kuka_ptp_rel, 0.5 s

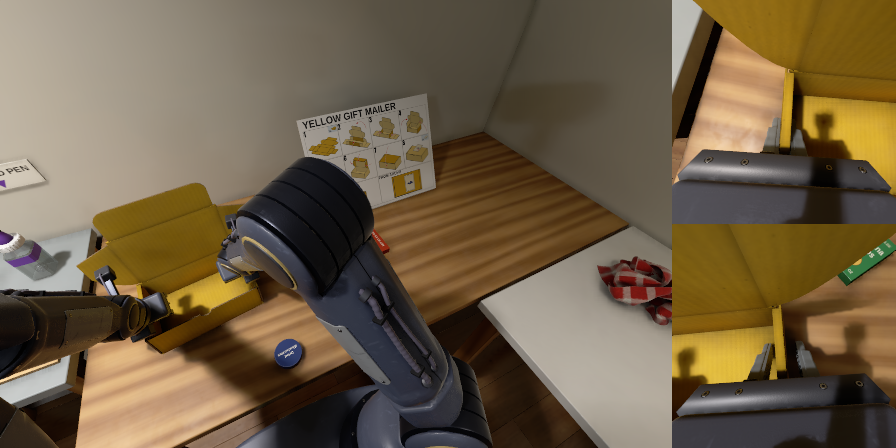R joints -55 49 -35 106 -15 14 37, 517 -7 25, 50 5 -87, 10 -100 0, 32. L joints -41 32 -46 123 -18 3 24, 481 212 25, 51 5 -86, 10 -99 0, 9. Torso joints 419. Base. Camera 45 -34 633, 62 -29 -73, -43 -90 0

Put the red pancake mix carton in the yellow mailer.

R: PTP_REL {A1 -0.27, A2 -0.09, A3 -0.14, A4 0.04, A5 0.10, A6 0.12, A7 0.01}
L: PTP_REL {A1 -0.24, A2 -0.20, A3 -0.09, A4 -0.10, A5 0.11, A6 0.58, A7 0.05}
L: GRIP(32.0)
